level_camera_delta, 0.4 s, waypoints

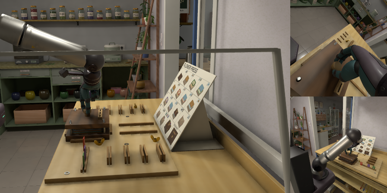R -231 320 1151, 1 100 3, -35 -2 94, 23, tips 16 27 124, 25 65 125, 7 66 125, -11 43 56, -22 41 51. Base. Camera 427, 0 23 97, 100 1 0

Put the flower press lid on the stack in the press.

R500473500500500500520t500487500i500514500m500512500r500499504l500500502
